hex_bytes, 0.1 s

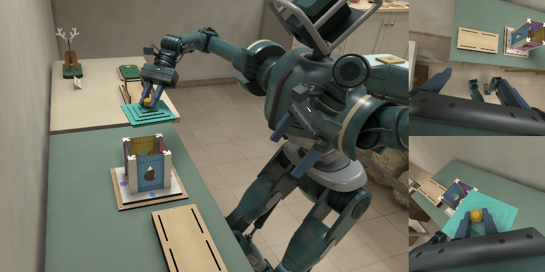R -147 468 983, -31 68 -67, -91 0 42, 25. L 197 401 630, -44 90 -1, -21 -9 97, 110. Base. Camera 671, 3 50 86, 100 -6 0

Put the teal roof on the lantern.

8B47698B97D9806824FF2800800800800800800000800800800
